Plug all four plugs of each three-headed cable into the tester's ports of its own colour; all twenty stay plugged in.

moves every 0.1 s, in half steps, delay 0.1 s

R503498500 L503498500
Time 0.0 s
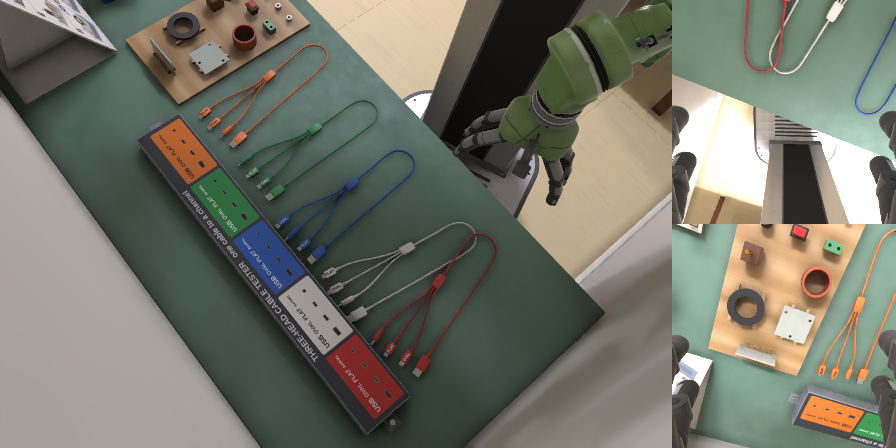C569 R455692436500600500588500452126t518426647i518574647m482574647r482426647e527653447 L577692352500600500412500548126t518574647i518426647m482426647r482574647e633656397

hold
hold
R503498503 L503500503
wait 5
R500498503501498501500 L503500500500498500500t500499500i500501500m500501500r500499500
R487502516513494507500t500506500i500494500m500494500r500506500 L501500499500490500500t500494500i500506500m500506500r500494500
R473504533523488514500t500512500i500489500m500489500r500511500 L501502499500482500500t500488500i500512500m500512500r500488500
R465504539530484518500t500511500i500489500m500489500r500511500 L500502497500476500500t500489500i500512500m500512500r500488500
R461500537531482520500t500509499i500489499m500489499r500511499 L500502497500476500500t500491500i500511500m500511500r500489500
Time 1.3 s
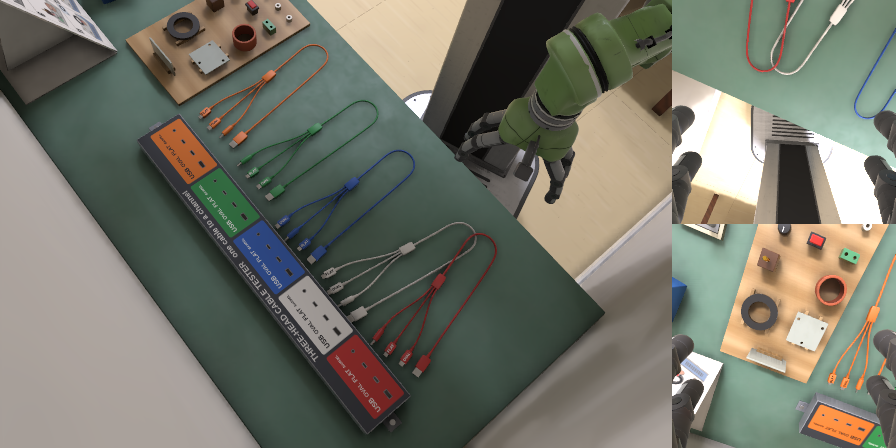C569 R451693440494599510590510458115t518435647i518565647m482565647r482435647e527655446 L577692351501600500409500540115t518565647i518435647m482435647r482565647e632657397

R458494534531482520500t500506500i500489500m500489500r500511500 L501502499500476500500t500494500i500511500m500511500r500489500
R458490531530482521500t500505500i500489500m500489500r500511500 L501502499500476500500t500495500i500511500m500511500r500489500
R458486526528482522500t500506500i500490500m500490500r500510500 L501502499499474501500t500495500i500511500m500511500r500489500
R456484522528482522500t500507500i500496500m500496500r500504500 L500502497499476501500t500493500i500511498m500511498r500489498
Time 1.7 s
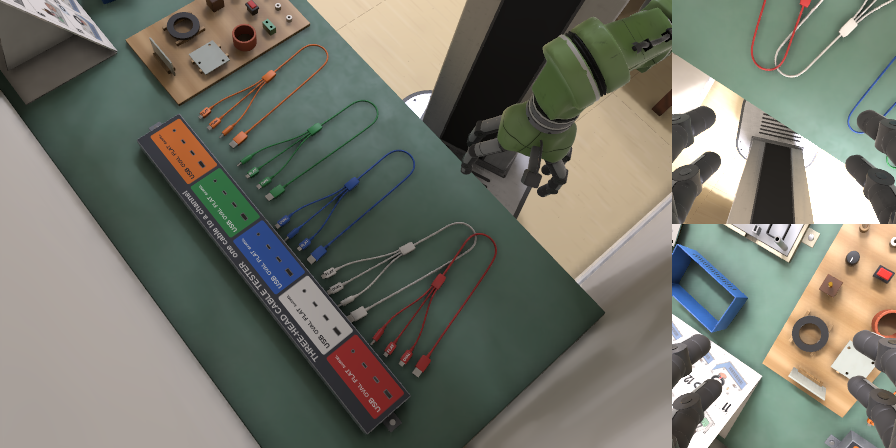C569 R441692448478593530592530474094t518443647i518553647m482553647r482447647e526659444 L576693351501600500403501524093t518557647i518448647m482448647r482552647e632658396

R455480517528482522500t500508500i500496500m500496500r500504500 L501502496500476500500t500492499i500511493m500511493r500489493
R453476513528482522500t500501501i500492500m500492500r500508500 L500502497500476500500t500492499i500512488m500512488r500488488
R453472505527480524500t500518500i500466495m500466495r500534495 L501504499500476500500t500491498i500513486m500513486r500487486
R455470500524480524500t500501500i500500499m500500499r500500499 L501504499500476500500t500491495i500511490m500511490r500489490
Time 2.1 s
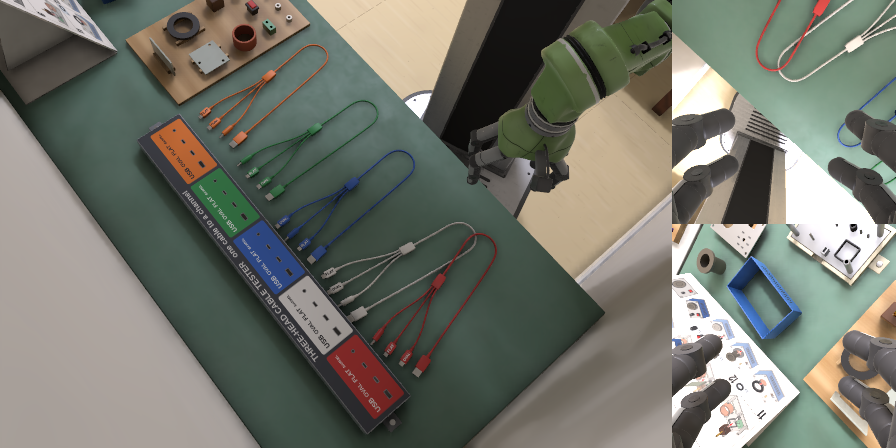C569 R430687451460581543588547493080t518449647i518545647m482545647r482455647e526662443 L576694350500600500400500506068t518547646i518463638m482463638r482537638e631659395

R456468496524478524500t500501499i500508500m500508500r500492500 L500502497500476500500t500491492i500509495m500509495r500491495
R455464492524478524500 L500502497500476500500t500490488i500503498m500503498r500497498
R456460485524478524500 L501502499500476500500t500489489i500503499m500503499r500497499
R457460481524478524500 L501502499500476500500t500490493
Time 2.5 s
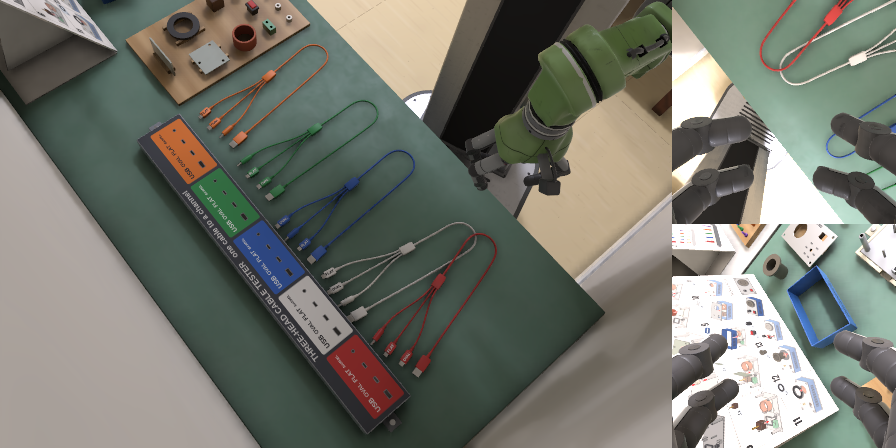C569 R420680450441565548578560515077t518453647i518546647m482546647r482454647e527665442 L575694349501600500401501489046t518535636i518473631m482473631r482527631e630659395

R462460473523476525500 L500502497500476500500t500495499
R463458469521476524500 L500502497500476500500t500497503i500513495m500513495r500487495
R466458464521476524500 L503502497500474500500t500507503i500501500m500501500r500499500
R469454458520474525500 L501502499500476500500t500499498m500498501
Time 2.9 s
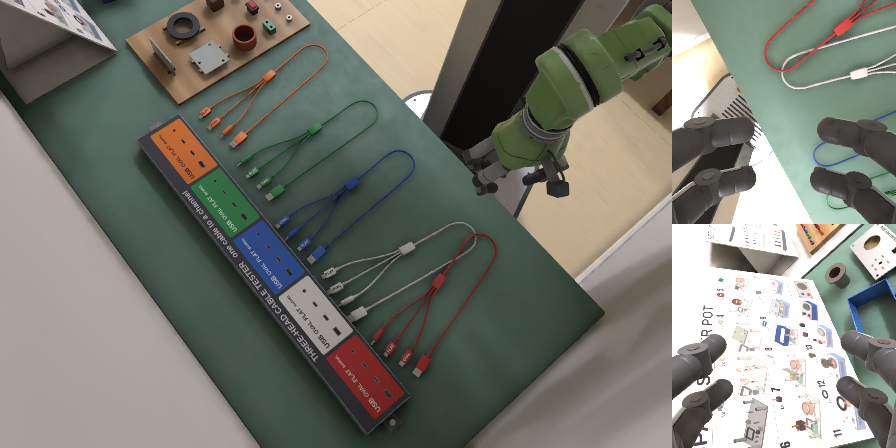C569 R411672444424546546563568538079t518453647i518547647m482547647r482453647e527667440 L575695348501600501404501471033t518528634i518479628m482479628r482521628e630660394

R471456452519474524500 L500502497499476499500t500497497
R475456448519474524500 L500502497499476499500t500495497
R478456442519472524500 L500502497500476500500
R484460439519472524500 L501504499499476501500
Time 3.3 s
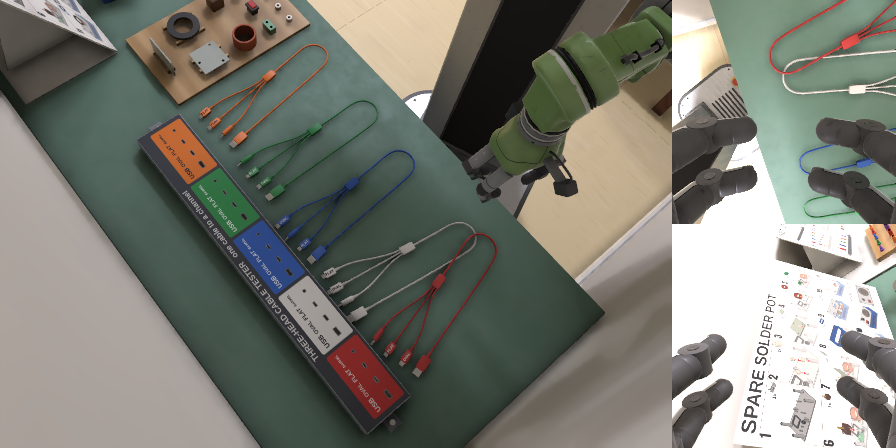C569 R404662433410526535543570557079t518453647i518547647m482547647r482453647e528669440 L575696348502600500411502455035t518526631i518475630m482474631r482525630e629660394

R488460435519472524500 L501502499499476501500i500499500
R494462432517472522500 L500502497500476500500r500501500
R498460428517470522500 L501502496500476500500
R501464425517470522500 L503504497500476500500
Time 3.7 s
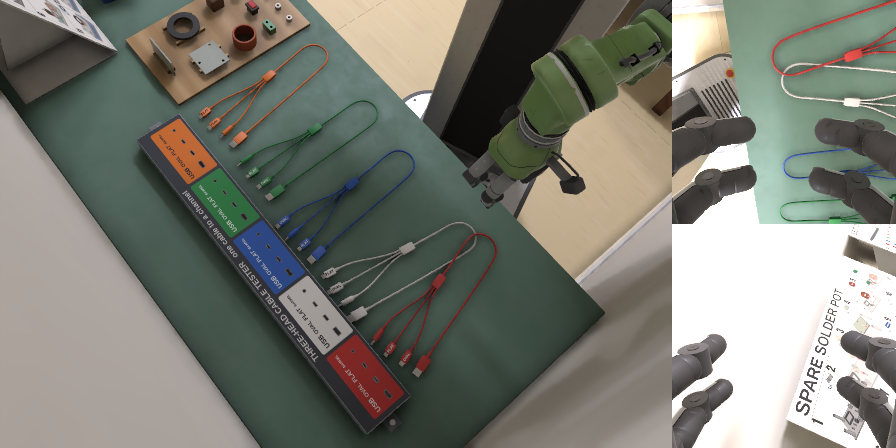C569 R401654418402508519519567572079t518453647i518547647m482547647r482453647e529671439 L574696347501600500420501440036t518526631i518474630m482474631r482525630e629661393

R505466424516470521500 L501502499500474500500
R511468421517470520500 L500502497500476500500
R516472418517468520500 L500502497499476501500
R522474418516468521500 L500502497499476501500e499496499
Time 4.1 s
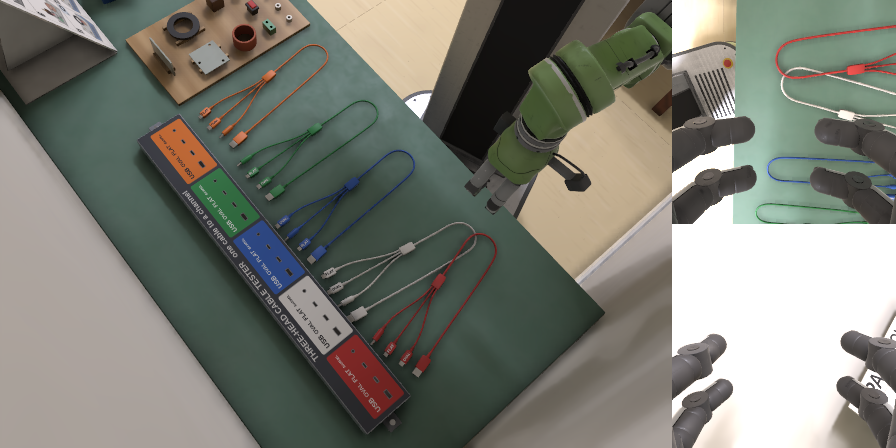C569 R402647401400492498494558581079t518453647i518547647m482547647r482453647e530672438 L574697346501600500432501427036t518526631i518474630m482474631r482526630e628662393

R528478415514468520500 L501502499500476500500
R532480416516468518500e504502499 L501502499500476500500e500490500
R536484415516468518500 L501504499500474500500
R542486415516466518500 L500502497500476500500
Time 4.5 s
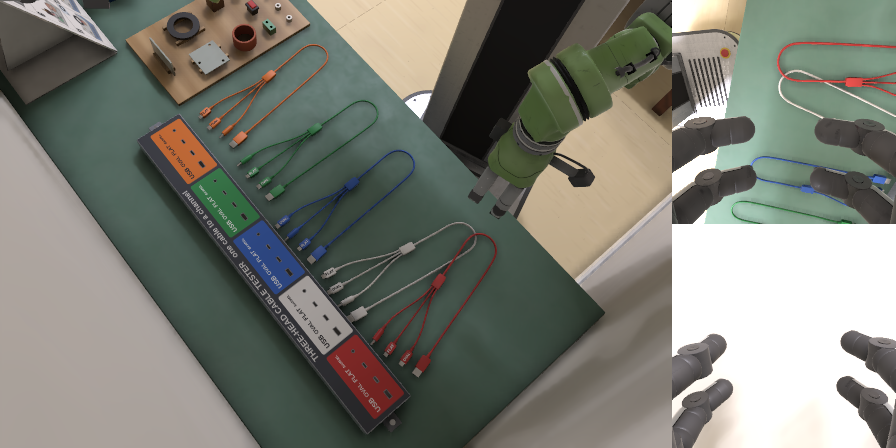C569 R407643383405481475468547583079t518453647i518547647m482547647r482453647e532673437 L574698346501600500446501416036t518526631i518474630m482474631r482526630e628660393

R546492416514466517500 L500502497499476501500
R550494418514466517500 L500502497499476501500
R556500420514466517500 L501502499500476500500
R559502423516466515500 L500502497500476500500
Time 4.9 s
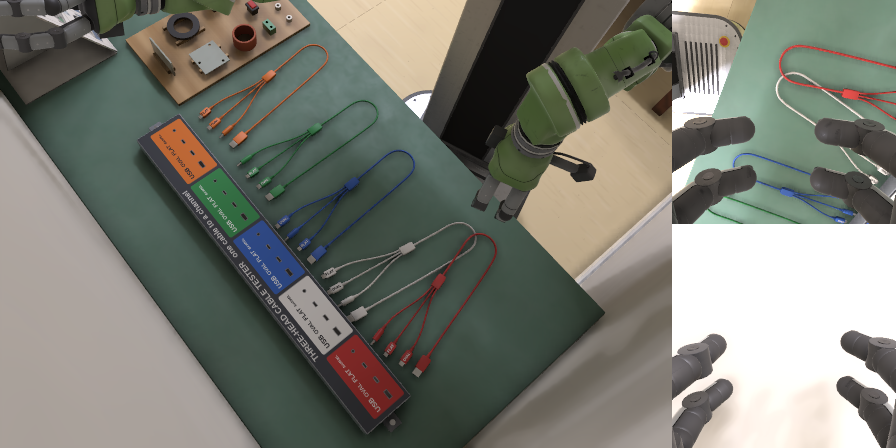C569 R417641365417474451445533577079t518453647i518547647m482547647r482453647e533671437 L573698345501600500461500408036t518526631i518474630m482474631r482526630e628662392

R563508424516466515500 L500502497500476500500
R567510426516466515500 L500502497500476500500
R571516430517466514500 L501502499500474500500
R573518434517466514500 L501502499499474501500
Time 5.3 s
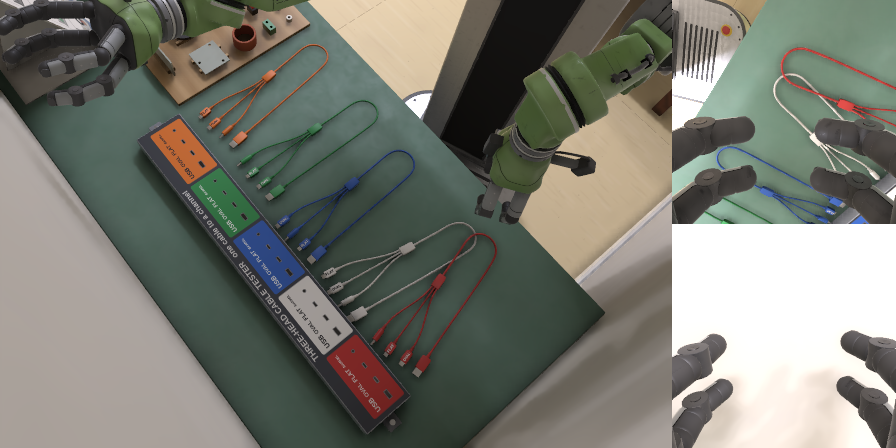C569 R431643348434472431425518564079t518453647i518547647m482547647r482453647e535666437 L573699344501600500478501402036t518526631i518474630m482474631r482526630e627663391

R576522437517464514500 L501502499499476501500
R577524441517464514500 L500502497500476500500
R580528447517466514500 L500502497500476500500
R582532451519466513500 L500502497500476500500
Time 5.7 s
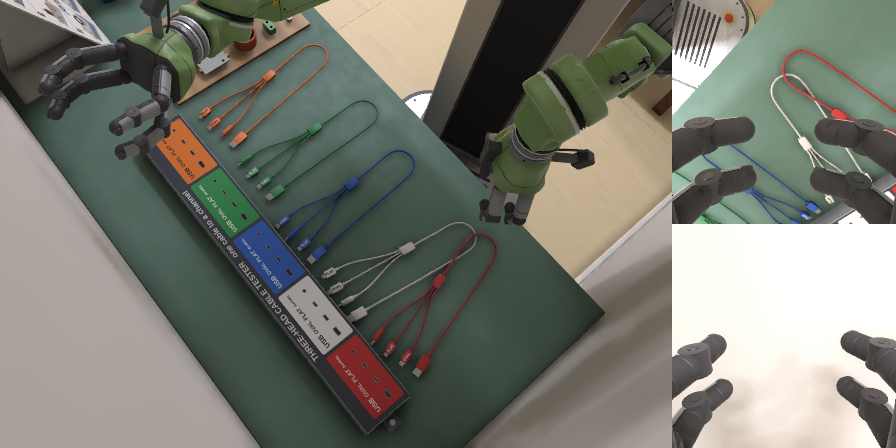C569 R447648335455476414411503545079t518453647i518547647m482547647r482453647e536665437 L573700343501600500496500400036t518526631i518474630m482474631r482526630e626665391

R584536454519466513500 L500502497500476500500
R584536460517466511500 L500502497500476500500
R586542467517466511500 L501502499499476501500
R586544472519466513500 L500502500499476501500
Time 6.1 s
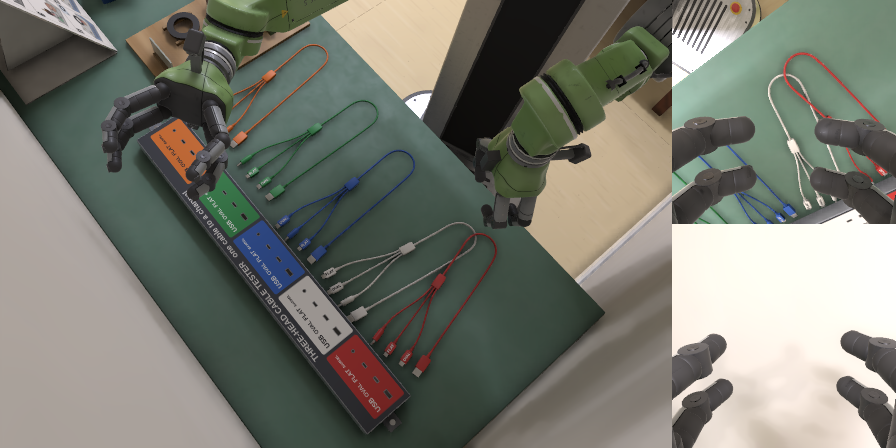C569 R465656325479484404403491523079t518453647i518547647m482547647r482453647e537665436 L572700343501600500513500401036t518526631i518474630m482474631r482526630e626665390

R585546477519466513500 L499502499500476500500
R586546481519466513500 L500502497500476500500
R583548487520466511500 L500502497500476500500
R583552492521466513500 L500502497500476500500
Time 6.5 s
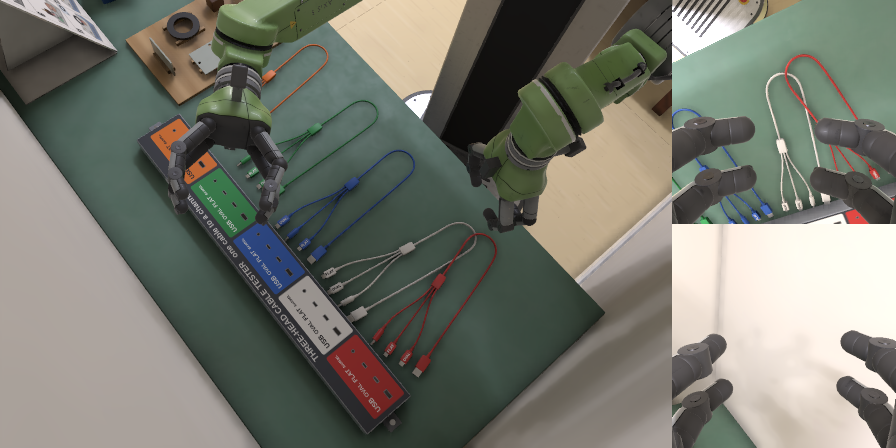C569 R483666321503496400402480498079t518453647i518547647m482547647r482453647e538665436 L572701342501600500530500405036t518526631i518474630m482474631r482526630e625666390

R582554499521466513500 L500504500500476500500
R581554504520468511500 L501504499499476501500
R578556509520468511500 L500502497499476501500
R575556512521468513500 L500500497500476500500
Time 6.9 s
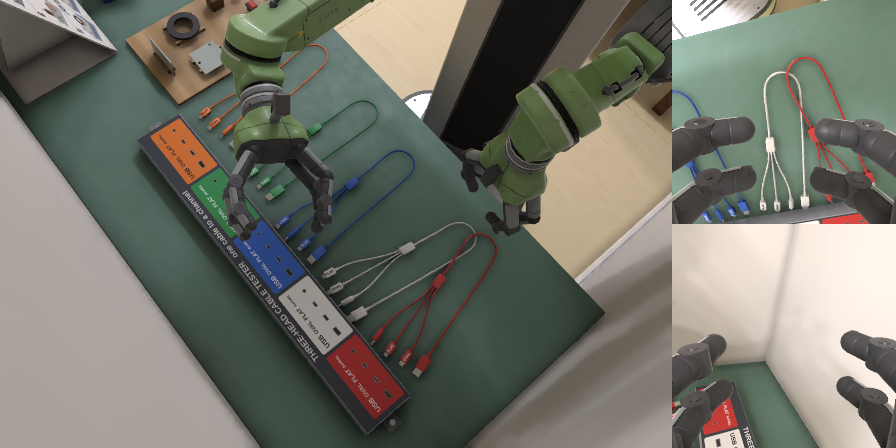C569 R500678320525512404407474473079t518453647i518547647m482547647r482453647e539665436 L571702341501600500547500412036t518526631i518474630m482474631r482526630e625667389

R571558519521468513500 L499502499500476500500
R570558523521468513500 L499502499499476501500
R565560528521468513500 L499502499499476501500
R561558532521468513500 L501502499501476501500
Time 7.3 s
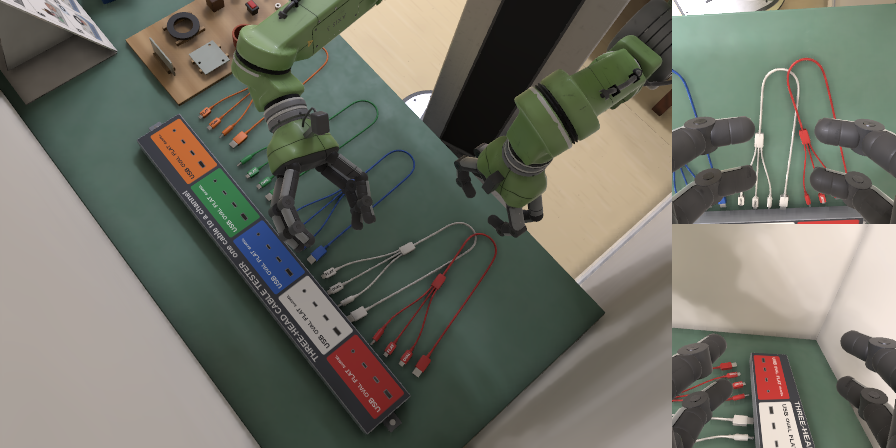C569 R515691325544528415419472449079t518453647i518547647m482547647r482453647e540665435 L571703341500600500561500421036t518526631i518474630m482474631r482526630e624668389

R558558538521468515500 L501502499501476501500
R551554536520470514500 L501502499500476500500
R533534524514480508500 L500500500500484500500
R513512510 L500500500
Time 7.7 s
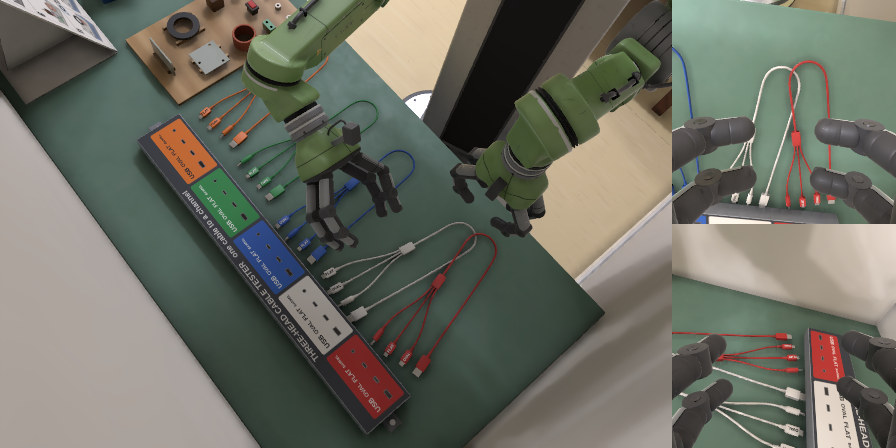C569 R527703332557544430434474430079t518453647i518547647m482547647r482453647e540665435 L571703340500600500574500433036t518526631i518474630m482474631r482526630e624668388

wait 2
R501498501
hold
R503498503 L503498503
L504498504
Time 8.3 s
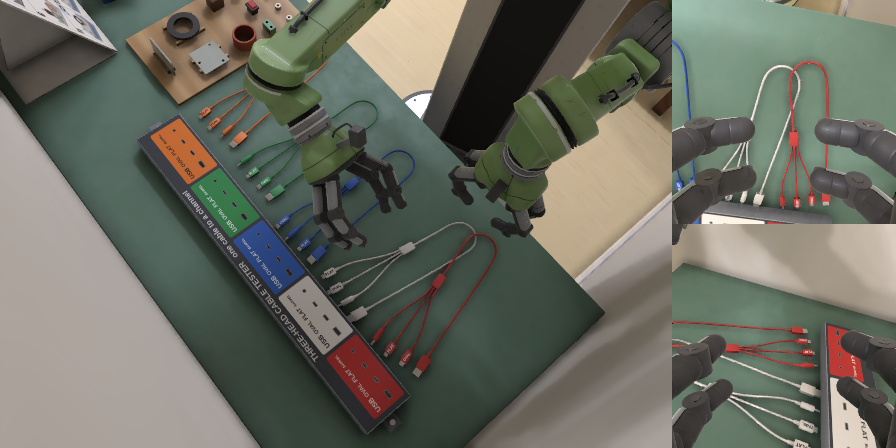C569 R527704333558545432435474428079t518453647i518547647m482547647r482453647e540665434 L571703340500600500574500433036t518526631i518474630m482474631r482526630e624669388

R504498501 L503498503
hold
R501498501
hold
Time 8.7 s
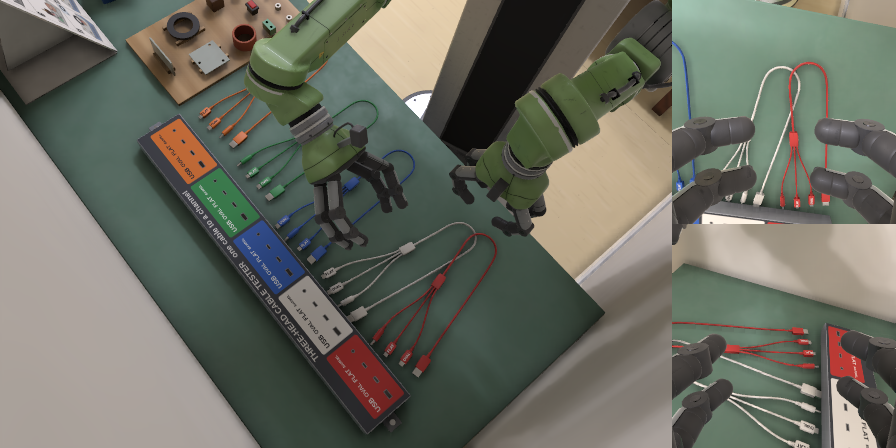C569 R527704333558545432435474428079t518453647i518547647m482547647r482453647e540665435 L571703340500600500574500433036t518526631i518474630m482474631r482526630e624668388

B502503498
B509512492
B518525484
B528536476
B534544471
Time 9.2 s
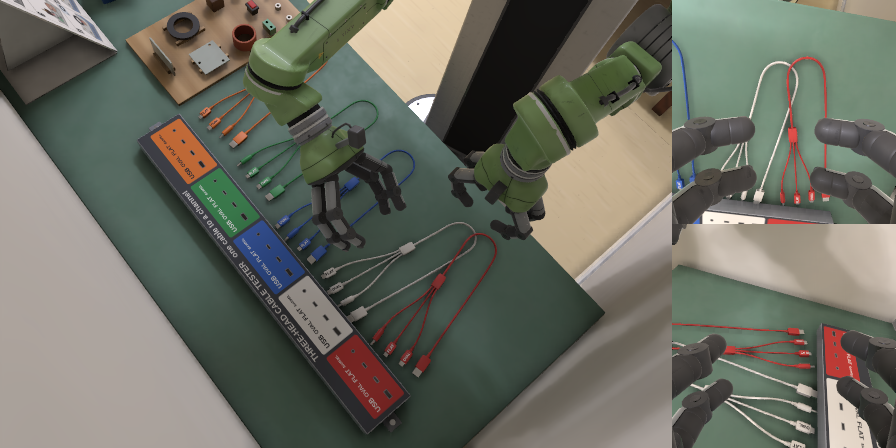C569 R527703330556545430433474430079t518453647i518547647m482547647r482453647e544665427 L570702336500600500572500431036t518526631i518474630m482474631r482526630e626669378

B537547469
L502502494500500500500 B534545471
B530539474
B522529480
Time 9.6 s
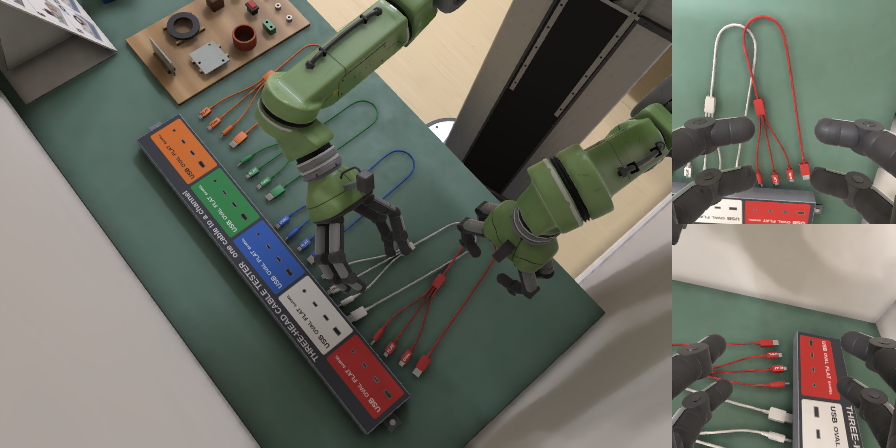C569 R528704312549546426428475436079t518453647i518547647m482547647r482453647e552665411 L572704314500600501566501425036t518526631i518474630m482474631r482526630e630669355

L496494515 B512516489
hold
hold
hold
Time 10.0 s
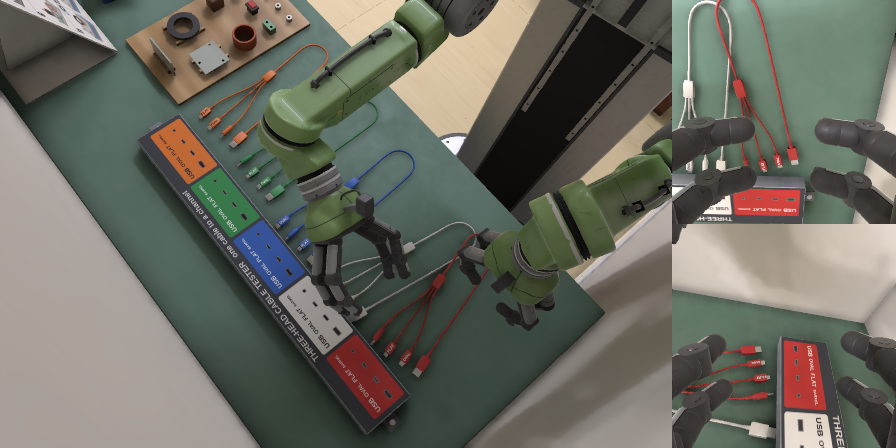C569 R527704308547545425426474438079t518453647i518547647m482547647r482453647e554665408 L571703309500600500564500423036t518526631i518474630m482474631r482526630e630668350

hold
hold
hold
hold
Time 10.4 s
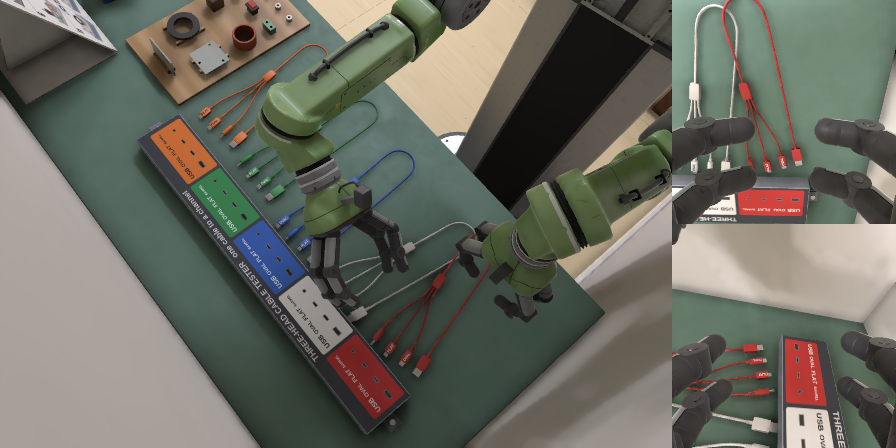C569 R526704309547545424426474438079t518453647i518547647m482547647r482453647e553665408 L570703310500600500564500423036t518526631i518474630m482474631r482526630e630669350

hold
hold
hold
R502500501 L502500501
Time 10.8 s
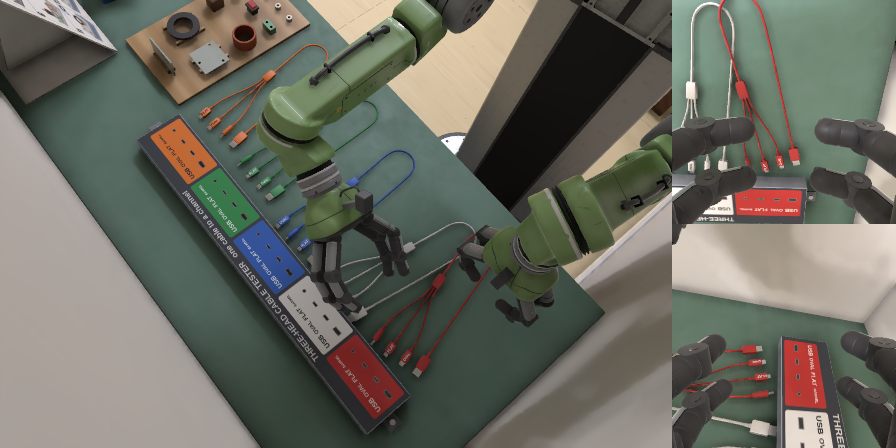C569 R527704309547545424426474438079t518453647i518547647m482547647r482453647e554665408 L571703310500600500564500423036t518526631i518474630m482474631r482526630e630669350

R501510498e498510499 L501510498e498510499
R501526498e498526499 L501526498e498526499
R502542501e498540499 L502542501e500542500
R502550501e500546500 L502550501e500550500
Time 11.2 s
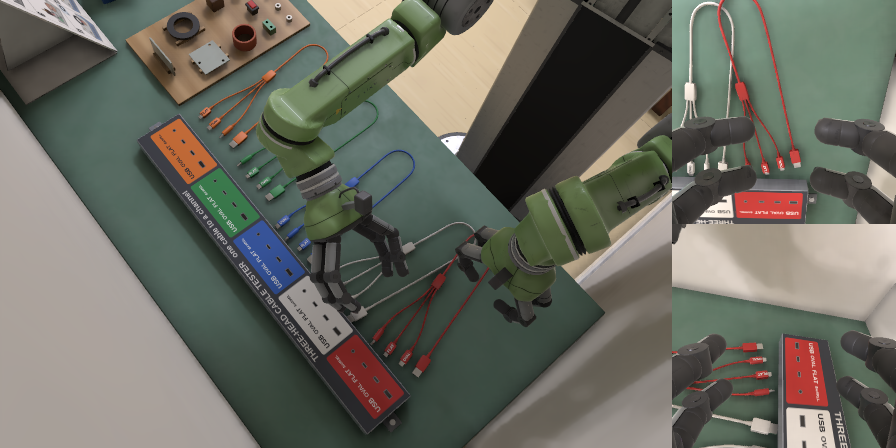C569 R526707309547545425426474438079t518453647i518547647m482547647r482453647e553670407 L571707310500600500564500423036t518526631i518474630m482474631r482526630e630673350

R503550502e500550500 L502550501e500552500
R502542501e500548500 L502544501e498546499
R502528501e500538500 L503530502e498534499
hold
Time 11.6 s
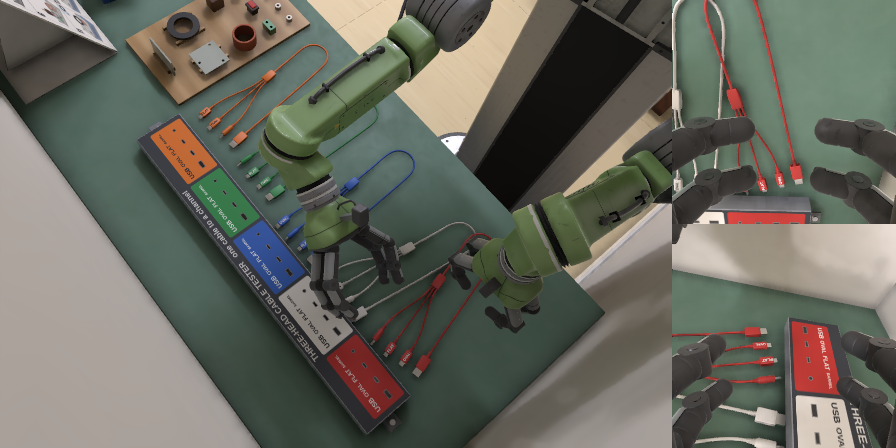C569 R526717309547545424426474438079t518453647i518547647m482547647r482453647e553679408 L570717310500600500564500423036t518526631i518474630m482474631r482526630e630683350

L502500501
hold
hold
hold
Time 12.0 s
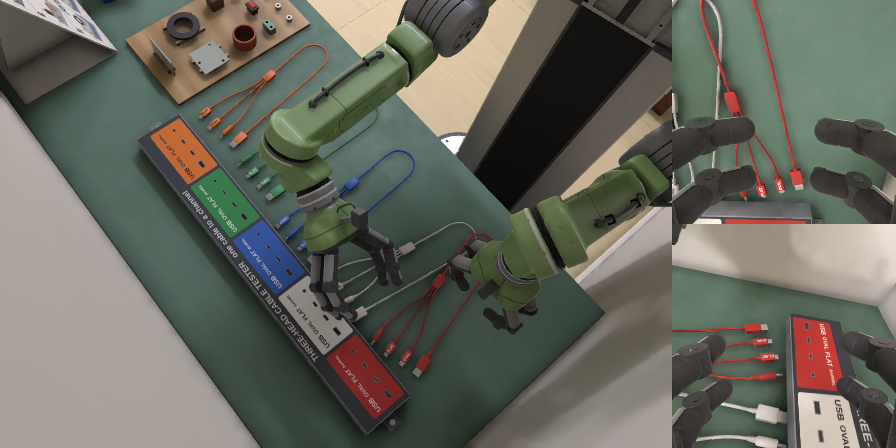C569 R527718309547545424426474438079t518453647i518547647m482547647r482453647e554679408 L571717310500600500564500423036t518526631i518474630m482474631r482526630e630683350

Re498498499 L497538500500488500500t500496500i500504500m500504500r500496500e500524500
L493576500500476500500t500494500i500505500m500505500r500495500
L491596498500472500500m500505500
L490586497499474502500i500504500m500504500r500496500e505536504
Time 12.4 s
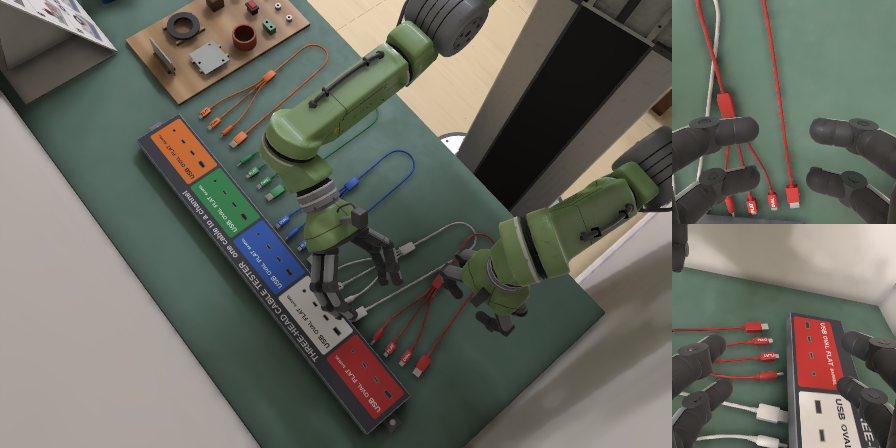C569 R527718309547545424426474438079t518453647i518547647m482547647r482453647e554679408 L569730309500600500573500432027t518521631i518478630m482478631r482522630e630691350

Re498494499 L493572500499480502500t500501500i500500501m500501500r500500501e506522505
L496556502499488502500t500499498i500505498m500505498r500495498
L499542502t500500499i500501500m500501500r500499500
L502532501t500497499i500506498m500505498r500494498
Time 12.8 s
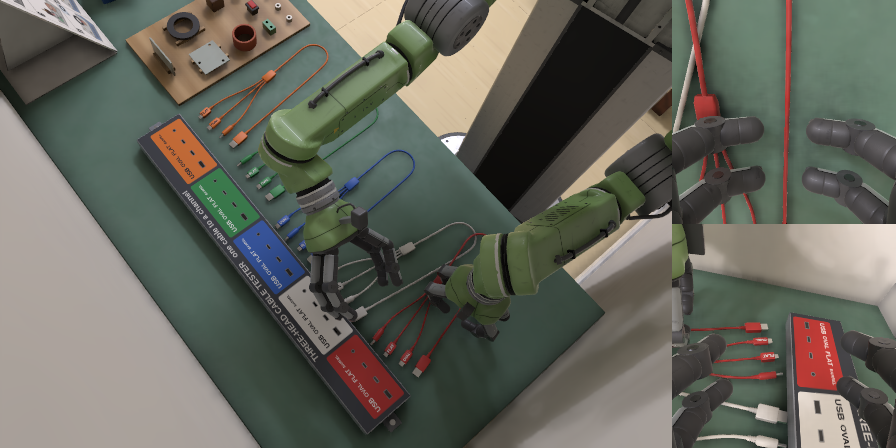C569 R526718309547545424426474438079t518453647i518547647m482547647r482453647e553678408 L568743309500600500580500440023t518520630i518481630m482482630r482519630e631695351

L503520500t500493497i500512495m500512495r500488495
Re500508500 Lt500499500i500502500m500502500r500498500e502500501
Lt500502501i500496502m500496502r500504502
hold
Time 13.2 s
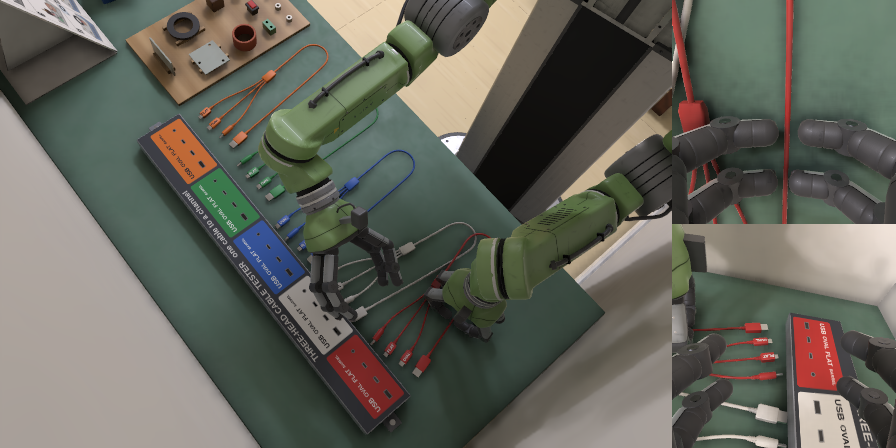C569 R526718309547545424426474438079t518453647i518547647m482547647r482453647e554679408 L568745309500600500580500440016t518518629i518486629m482486629r482514629e631695351

Rt500503500i500497500m500497500r500503500 Lt500499502i500501502m500501502r500499502
Rt500509500i500491500m500491500r500509500 Lt500494501
Rt500512500i500488500m500488500r500512500 Lt500493500
Rt500512500i500488500m500488500r500512500 Lt500494500i500505500m500505500r500495500
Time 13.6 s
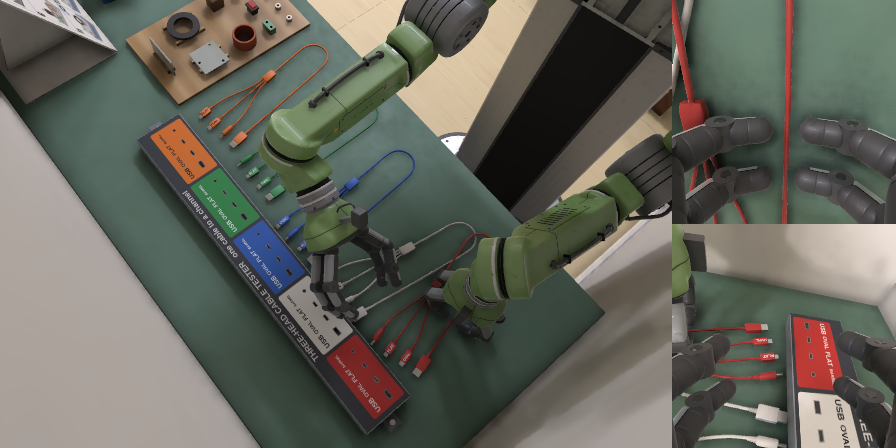C569 R526718309547545424426474438064t518460647i518541647m482541647r482459647e554679408 L568745309500600500580500440012t518514631i518486631m482486631r482514631e631695351

Rt500503500i500497500m500497500r500503500 Lt500496500i500505500m500505500r500495500
Rt500513497i500481496m500481496r500519496 Lt500497500i500505500m500505500r500495500
Rt500502500i500498500m500498500r500502500 Lt500497500i500505500m500505500r500495500
Rt500502500i500498500m500498500r500502500 Lt500496500i500505500m500505500r500495500
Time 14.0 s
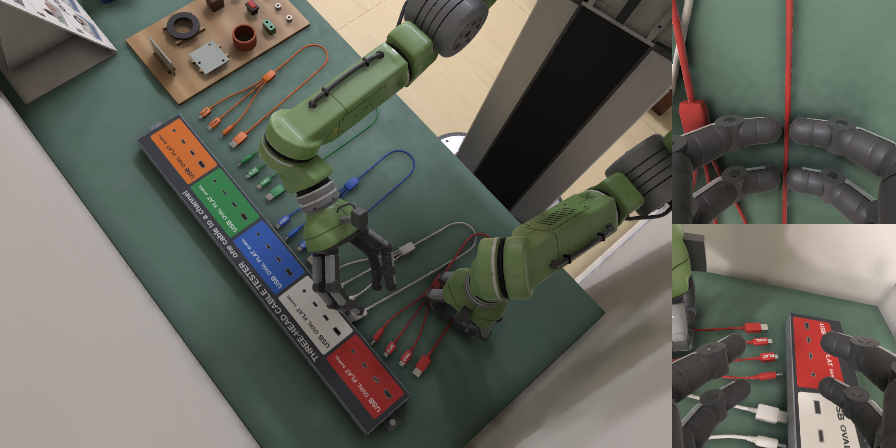C569 R526718309547545424426474438039t518472645i518527645m482527645r482473645e554679408 L568745309500600500580500440002t518510631i518491631m482491631r482509631e631695351

Rt500498502i500503502m500503502r500497502 Lt500496500i500505500m500505500r500495500
Rt500500501 Lt500496500i500505500m500505500r500495500
Rt500501500 Lt500495499i500506499m500506499r500494499
Lt500494499i500506499m500502499r500498499
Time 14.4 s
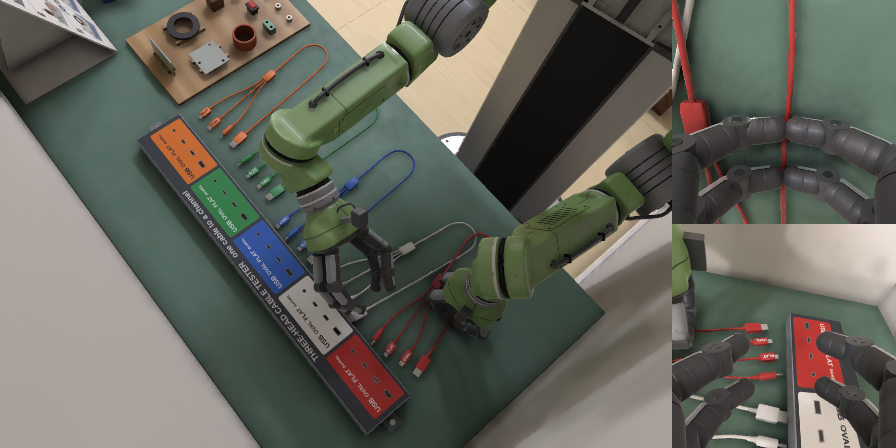C569 R527718309547545424426474438045t518470647i518530647m482530647r482470647e554679408 L568745309500600500580500440000t518507632i518494632m482493632r482507632e631695351

Lt500496497i500506496m500507496r500493496
Lt500491493i500514490m500515490r500485490
Lt500486489i500521484m500521484r500479484
Lt500485488i500522483m500523482r500477482
R504498498500498500500 L502498501m500523483
R518498489496490502500 L503476502502498501500r500477483
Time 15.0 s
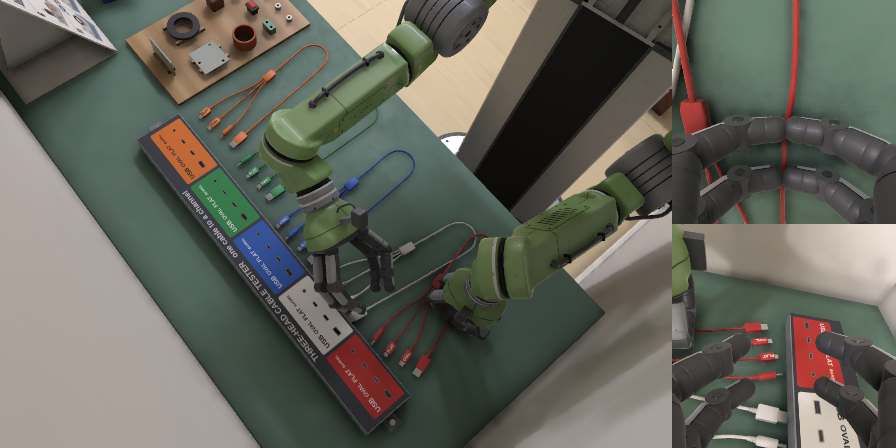C569 R527718309547545424426474438044t518470646i518530647m482530647r482470647e553679407 L568745309500600500580500440000t519507632i518495632m482493632r482507632e631695351

R533498475491480506500 L504452498501498506500
R541498468488476506500 L510434490501494513500
R543494465488476506500 L516430482500492520500
R544496468488474506500 L521430478501488526500
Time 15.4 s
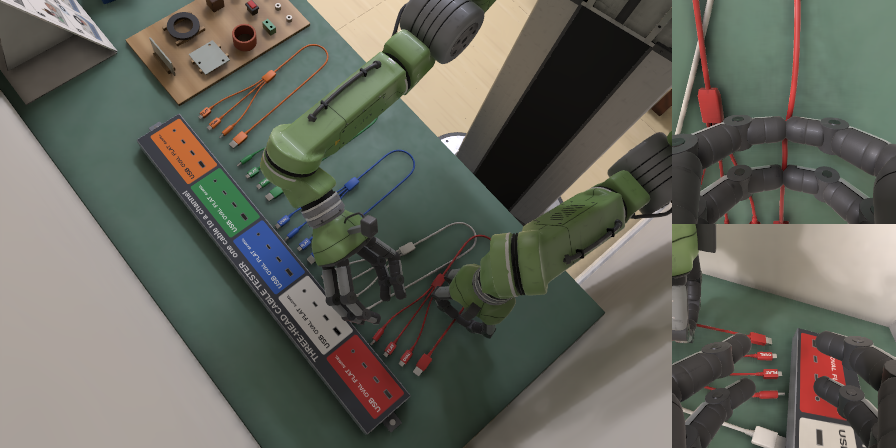C569 R533718304556542429436468431044t518470646i518530647m482530647r482470647e551680402 L569735308494600500581505442000t519507632i518495632m482493632r482507632e634694351

R544496468488474506500 L522432477500488530500
R542498466489474505500 L522434474502488531500
R538496468489476505500 L519438477501488528500
R524498481492486504500 L512462487501492518500
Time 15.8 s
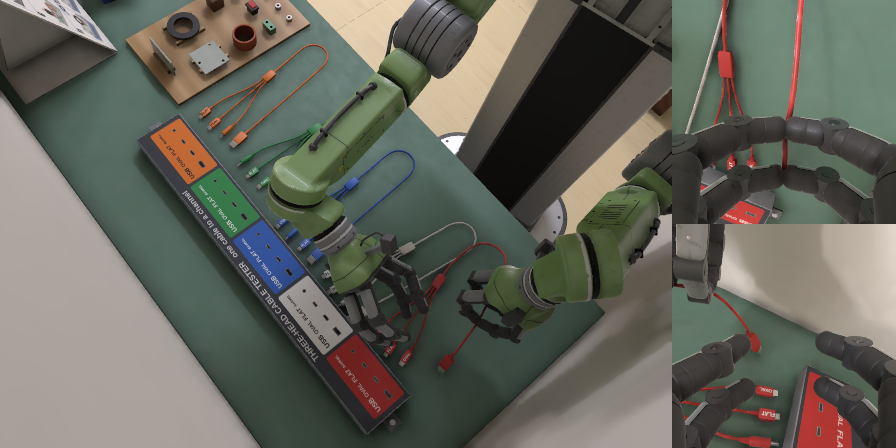C569 R542717297567539437451460423044t518470646i518530647m482530647r482470647e547679394 L572721303473596499583523449000t519507632i518495632m482493632r482507632e639694353

L505486496
hold
R500496503500500500500
hold
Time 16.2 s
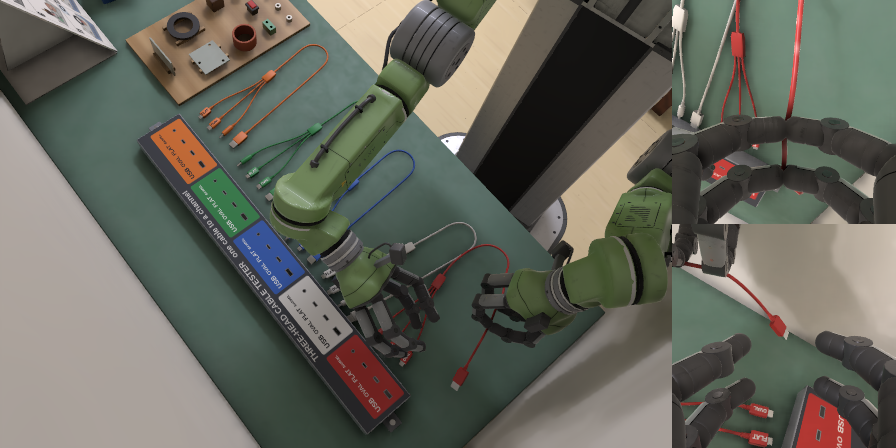C569 R544717295569538439454458422044t518470646i518530647m482530647r482470647e547679394 L573718301467595499583528451000t519507632i518495632m482493632r482507632e639694353

hold
L500500500
L500500500
L500500500
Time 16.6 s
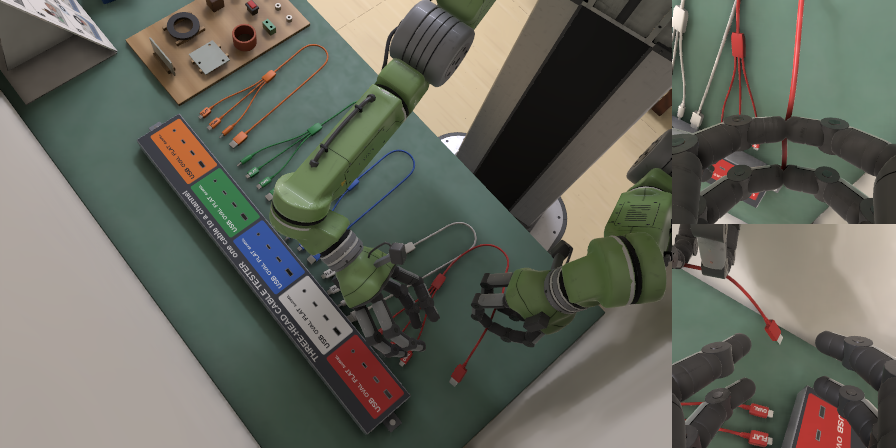C569 R544717295569539439454458422044t518470646i518530647m482530647r482470647e547679394 L573718301468595499583528451000t519507632i518495632m482493632r482507632e639694353

hold
hold
hold
hold
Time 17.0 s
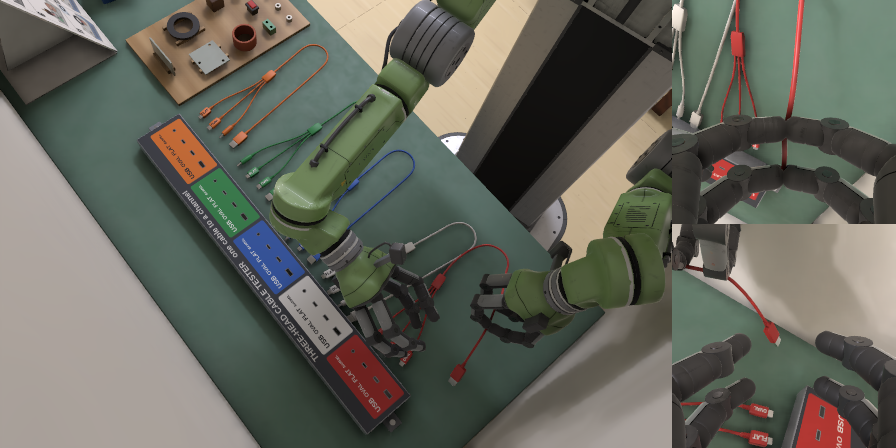C569 R544717295569539439454458422044t518470646i518530647m482530647r482470647e547679394 L573718301468595499583528451000t519507632i518495632m482493632r482507632e639694353

hold
hold
hold
R504500501498500499500
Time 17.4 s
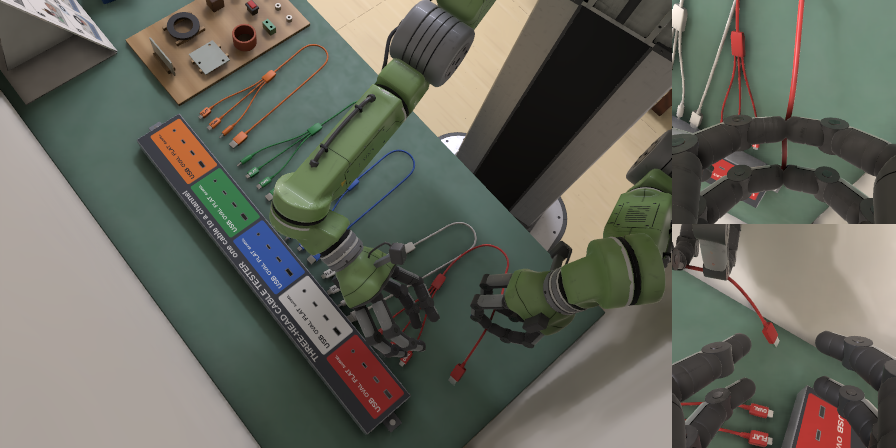C569 R544717295569539439454458422044t518470646i518530647m482530647r482470647e547679394 L573718301468595499583528451000t519507632i518495632m482493632r482507632e639694353

R520510497488506496500
R538520493478512493500
R549526494473516493500
R550524492470518493500
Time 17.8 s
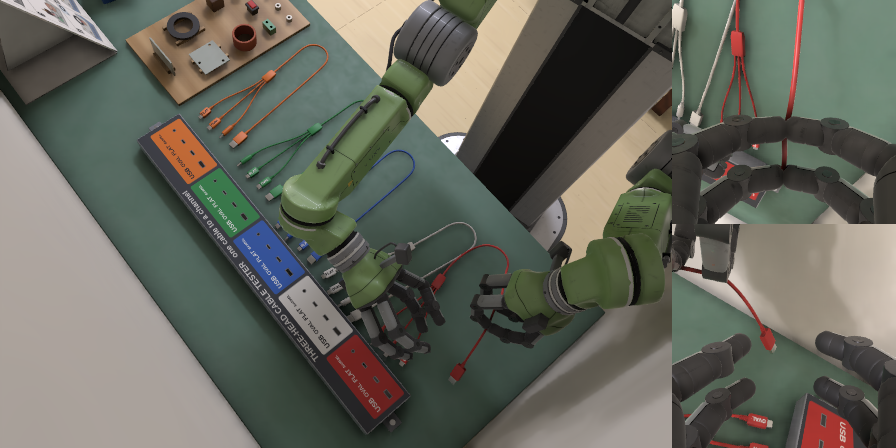C569 R549719293567530432449452429044t518470646i518530647m482530647r482470647e552684398 L573718301468595499583528451000t519507632i518495632m482493632r482507632e639694353

R549524491470518493500
R547524490470518493500
R545522486473516493500
R541520481478514493500
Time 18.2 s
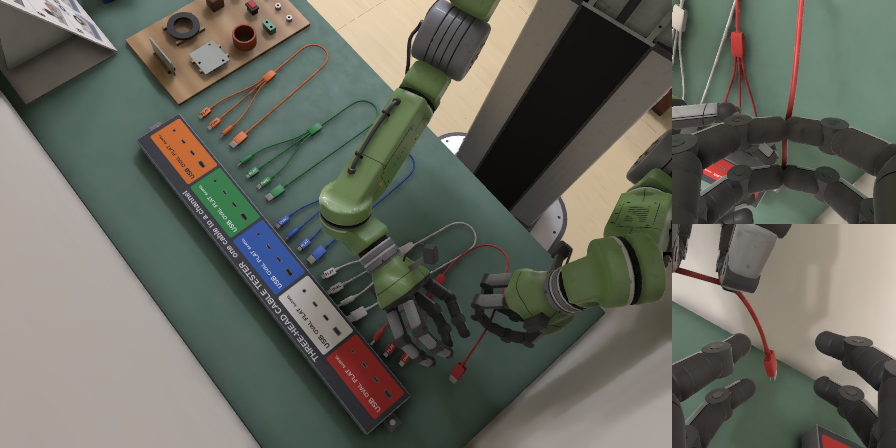C569 R559724291559512420439442447044t518470646i518530647m482530647r482470647e559690404 L573718301468595499583528451000t519507632i518495632m482493632r482507632e639694353

R532510476484510495500
R525504476490508497500
R515500486494504498500
hold
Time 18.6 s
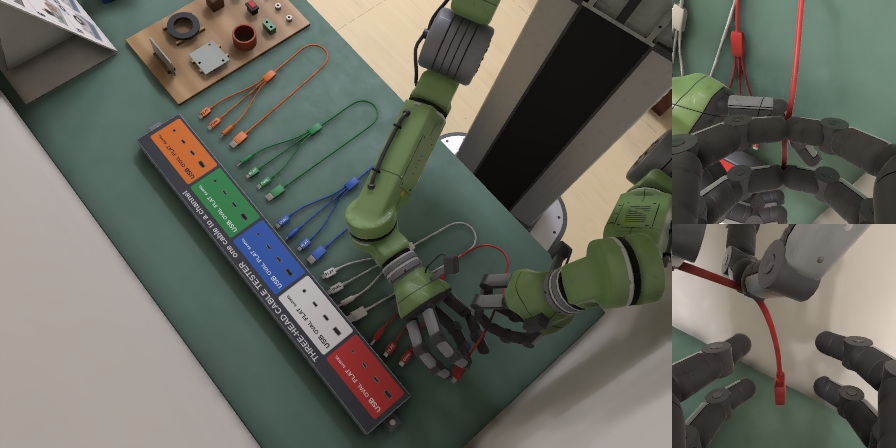C569 R565726286553501415433439457044t518470646i518530647m482530647r482470647e560693403 L573718301468595499583528451000t519507632i518495632m482493632r482507632e639694353

R502498501
hold
hold
R500504503
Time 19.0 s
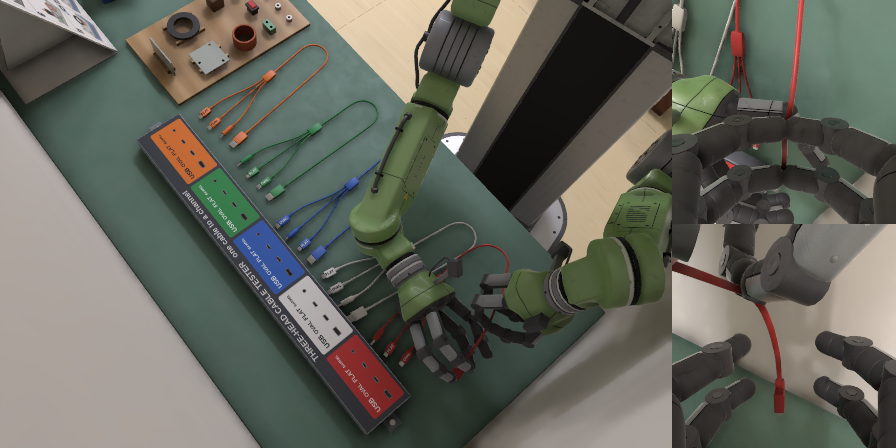C569 R565726286553501415433439458044t518470646i518530647m482530647r482470647e560693402 L573718301468595499583528451000t519507632i518495632m482493632r482507632e639694353

R500506503
hold
hold
hold
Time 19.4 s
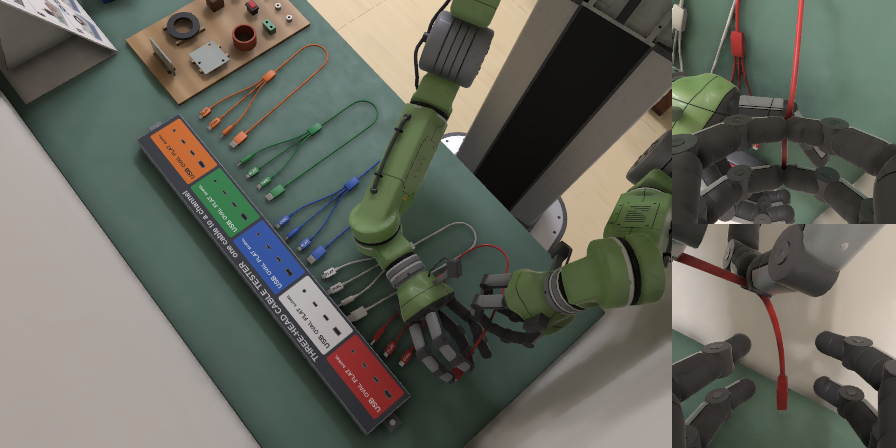C569 R565727286553501415433439458044t518470646i518530647m482530647r482470647e560693402 L573718301468595499583528451000t519507632i518495632m482493632r482507632e639694353

R501502498
R502506494
hold
hold
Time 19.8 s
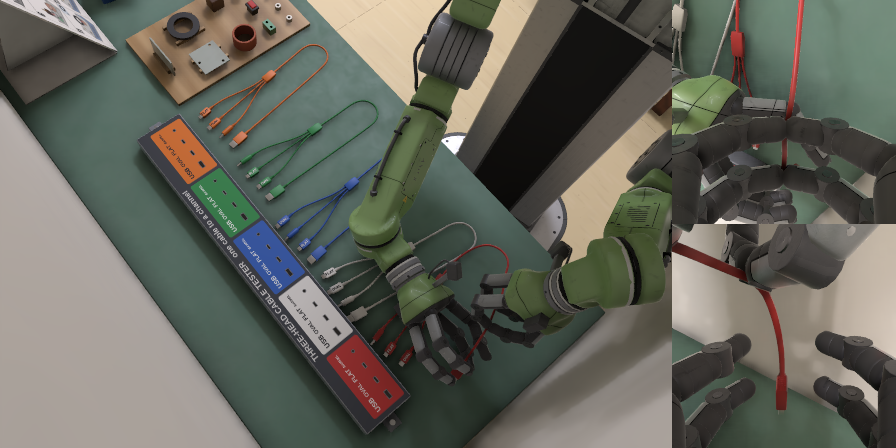C569 R565728285553501415433439458044t518470646i518530647m482530647r482470647e560693401 L573718301468595499583528451000t519507632i518495632m482493632r482507632e639694353

hold
hold
Rt500519500i500484500m500484500r500516500
Rm500485501r500515501
Rt500515500i500484500m500485501r500515501
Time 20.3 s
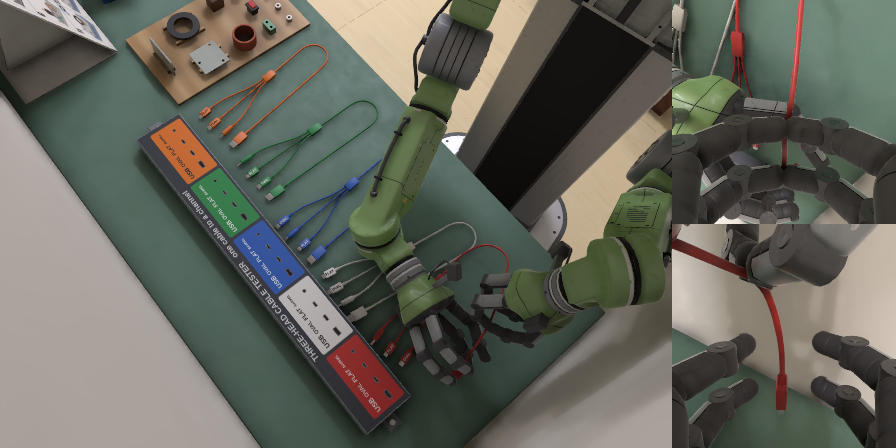C569 R565728285553501415433439458021t518484647i518520647m482520647r482480647e560693401 L573718301468595499583528451000t519507632i518495632m482493632r482507632e639694353

Rm500488499r500512499
hold
hold
Rm500496499r500504499
